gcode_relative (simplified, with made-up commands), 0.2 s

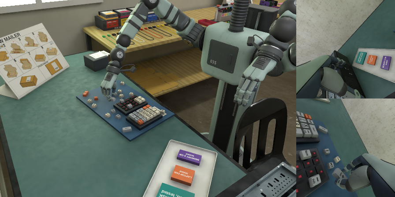R 556 -285 68, -1 -1 -100, 93 37 -1, 8, tips 13 23 105, 13 51 106, 5 37 58, -8 35 51. L 439 280 309, 0 0 -100, -100 0 0, 81, tips 13 10 103, 18 -89 104, 3 -89 105, -11 -90 102. Base. Camera 1069 532 686, -57 -62 -55, -74 67 2

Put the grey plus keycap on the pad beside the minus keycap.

T1 G91 G1 X-23.4 Y6.2 Z-0.4 A-0.1 B-0.1 C19.9 S0.0
